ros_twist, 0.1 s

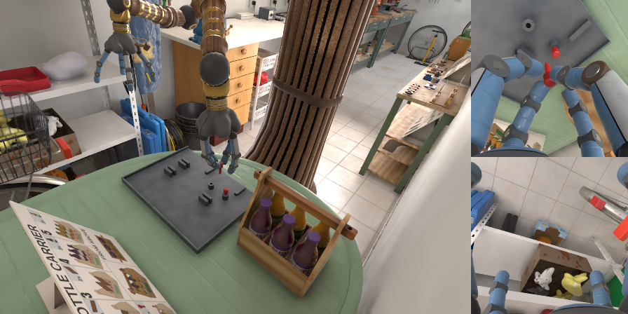R 695 -332 942, 8 6 -100, 98 -21 7, 195, tips 0 -110 179, 109 0 179, 0 109 179, -109 0 179. L 632 264 875, -2 17 -99, -99 -16 -1, 10, tips 0 15 178, 25 0 178, 0 -15 178, -42 0 186. Base. Camera 1031 762 1384, -54 -59 -60, -78 62 10

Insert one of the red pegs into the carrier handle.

right_twist: {linear: {x: 0.000, y: 0.000, z: 0.000}, angular: {x: 0.00, y: 0.00, z: 0.00}}
right_gripper: {position: 0.195}
right_thumb: {thumb_x: 0.000, thumb_y: 0.000, thumb_z: 0.000}
right_index: {index_x: 0.000, index_y: 0.000, index_z: 0.000}
right_middle: {middle_x: 0.000, middle_y: 0.000, middle_z: 0.000}
right_ring: {ring_x: 0.000, ring_y: 0.000, ring_z: 0.000}
left_twist: {linear: {x: -0.004, y: 0.143, z: 0.193}, angular: {x: 0.00, y: 0.00, z: 0.00}}
left_gripper: {position: 0.000}
left_thumb: {thumb_x: 0.000, thumb_y: 0.000, thumb_z: 0.000}
left_index: {index_x: 0.000, index_y: 0.000, index_z: 0.000}
left_middle: {middle_x: 0.000, middle_y: 0.000, middle_z: 0.000}
left_ring: {ring_x: 0.000, ring_y: 0.000, ring_z: 0.000}
cmd_vel: {linear: {x: 0.000, y: 0.000}, angular: {z: 0.00}}
